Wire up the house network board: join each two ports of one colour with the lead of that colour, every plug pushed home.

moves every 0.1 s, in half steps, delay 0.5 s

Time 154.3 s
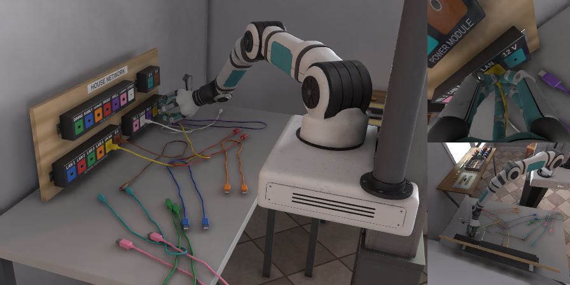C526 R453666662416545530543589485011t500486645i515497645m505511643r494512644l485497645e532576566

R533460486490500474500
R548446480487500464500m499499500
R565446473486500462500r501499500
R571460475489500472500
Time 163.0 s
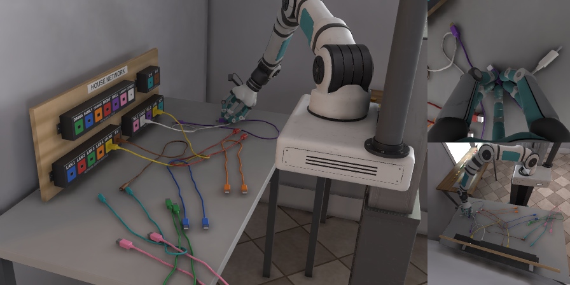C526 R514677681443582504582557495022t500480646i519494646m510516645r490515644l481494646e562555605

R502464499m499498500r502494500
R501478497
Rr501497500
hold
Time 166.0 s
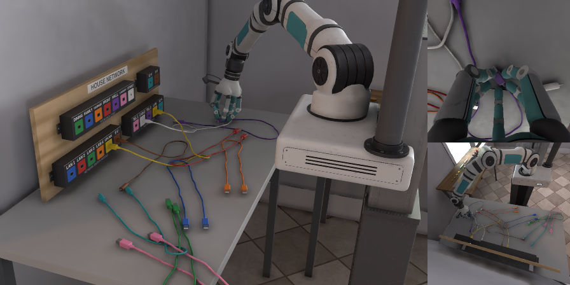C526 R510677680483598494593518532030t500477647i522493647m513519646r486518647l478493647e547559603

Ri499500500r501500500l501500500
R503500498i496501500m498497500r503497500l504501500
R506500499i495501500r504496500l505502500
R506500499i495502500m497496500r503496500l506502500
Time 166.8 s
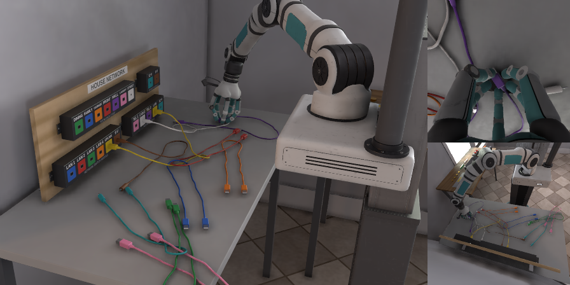C526 R510678680483598495593518532028t500476647i519494647m513517647r488516647l480493647e547560603

R503500498t500507497i492502495m495492496r506493496l509503495
R503492498497500504500t500516492i478506486m486481487r514481486l521507485
R504482500497500511500t500525485i467510475m480472476r521472475l532510473
R507472501495500516500t500524485i465511472m479471474r521472473l533511471
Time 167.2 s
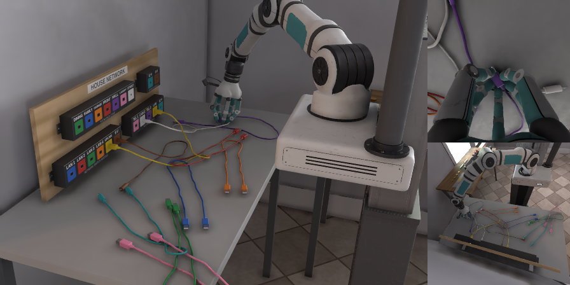C526 R510678680483598495593518532027t500475647i515495647m512516647r488516647l486495648e548560603

R510466501495500519500
R509468500495500516500m480474475r521475475
R506476499495500512500
R504486500
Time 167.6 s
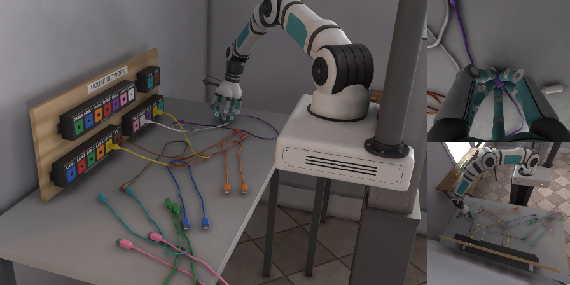C526 R510677680479598493592522531018t500481645i514495646m510513645r490512645l488496646e549559603

hold
hold
hold
R501460497501500502500t500526482i462513465m477470469r524471468l538513464
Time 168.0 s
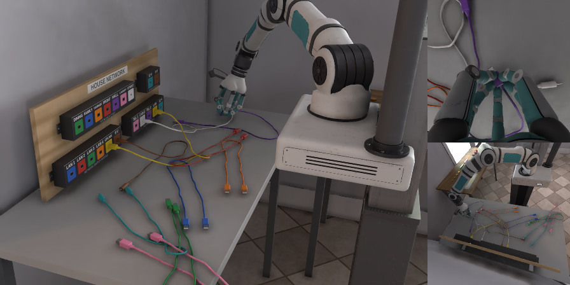C526 R512670681468594489589533530017t500480645i513495646m510512645r490511645l488496646e553557604

R499420498499500503500t500527481i461514463m477469467r525470466l539513462
R497388499498500505500i460514462m476469466l539513461
R498378497498502505500t500528480
R502370495498504505500
R505370488497506504500
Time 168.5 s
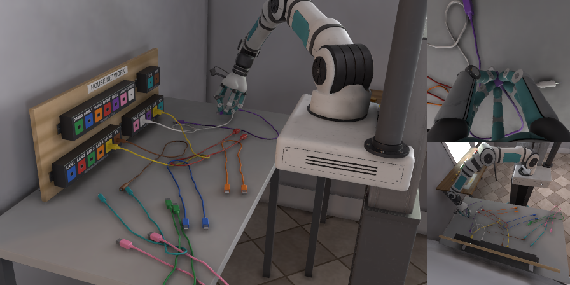C526 R512670681468594489589534530017t500480645i513495646m509512645r490511645l488496646e554555603

R511372483497512504500
R514374476498516505500
R512376468498520505500
R503384457498526505500
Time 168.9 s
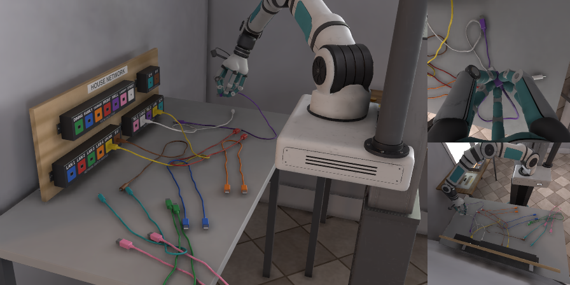C526 R511645681464593489588538529017t500480645i513495646m509512645r489510645l488496646e556541597

R476414433498536505500
R448450410498542505500
R430486399498544505500
R423514403500544504500
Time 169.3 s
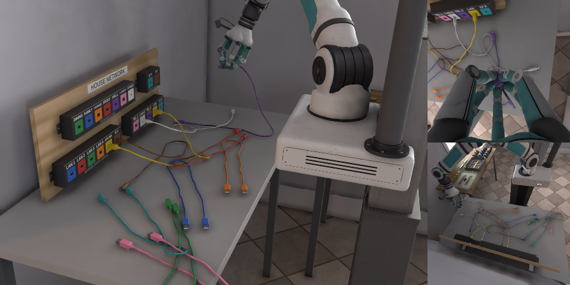C526 R513618677460591492589541520017t500480645i513495646m509512645r489510645l488496646e560524586

R423542415500538504500
R424564430500528504500
R433588453500516504500
R441604471501508506500
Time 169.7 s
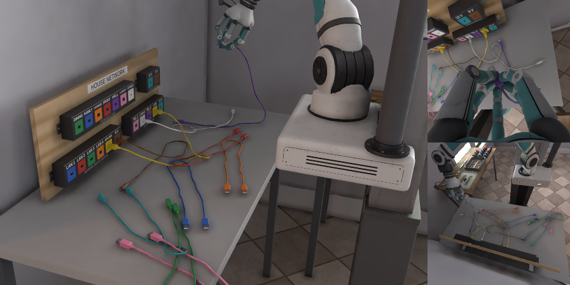C526 R506602662455589503589545494017t500480645i513495646m509512645r489510645l488496646e560508566

R447612483
R449614490502500503500
R447612495503500505500
R444610502504500507500
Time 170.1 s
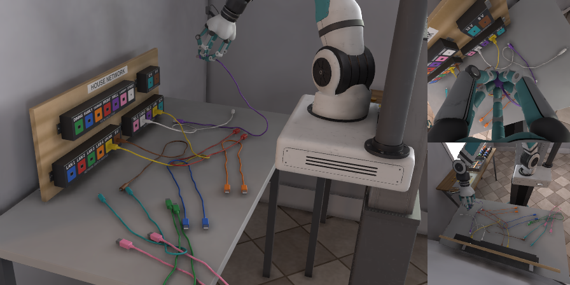C526 R489613645455588515583548472017t500480645i513495646m509512645r489510645l488496646e555505559

R441608512504500507500
R438600521504498507500
R439574522
R444544519502500503500
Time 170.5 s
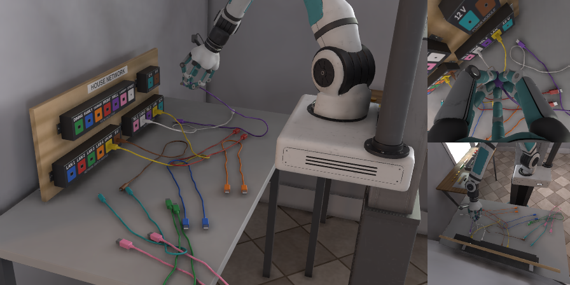C526 R476638642453587517581550470017t500480645i513495646m509512645r489510645l488496646e544515570

R459520516
R474508510
R487500505
hold
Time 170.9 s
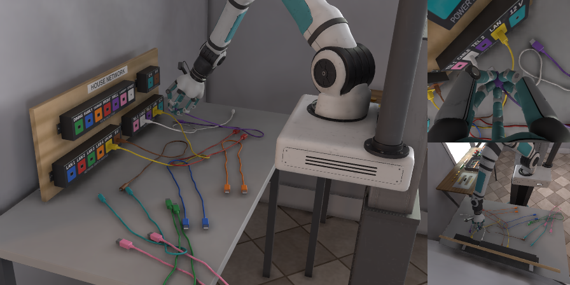C526 R463661645449584518579554471017t500480645i513495646m509512645r489510645l488496646e532532580

R500498500503500501500
hold
hold
hold
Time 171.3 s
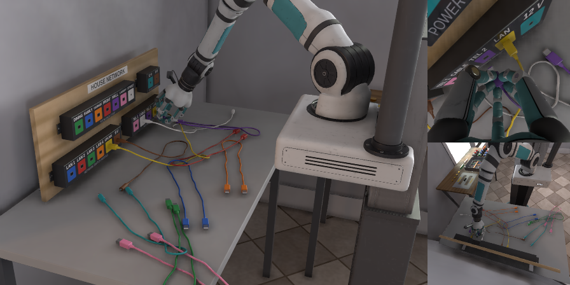C526 R455666648449584519579555471017t500480645i513495646m509512645r489510645l488496646e528537582

R500498500
R490498503498498501500
R482500508
R482502508
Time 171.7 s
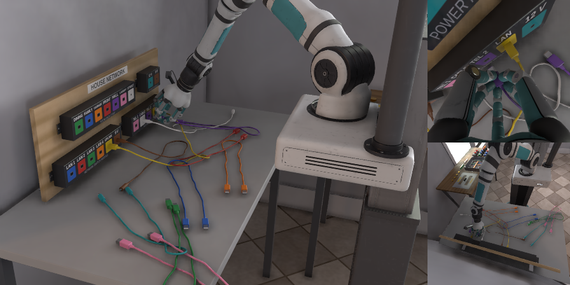C526 R454666648448583520579555472017t500480645i513495646m509512645r489510645l488496646e528537582

R489498504501500502500
R494496501
R494496501
R494498501499500498500
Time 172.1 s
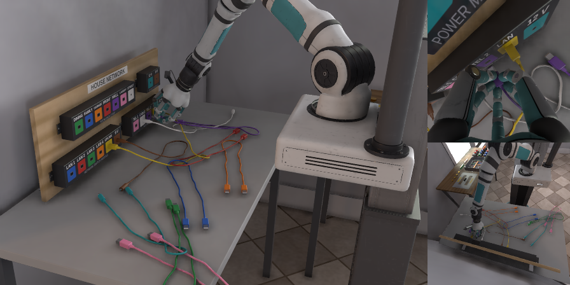C526 R452666649448583519579555472017t500480645i513495646m509512645r489510645l488496646e527539583

R492496502498500497500
R490496503498500497500
R489496504499500494500
R490496503
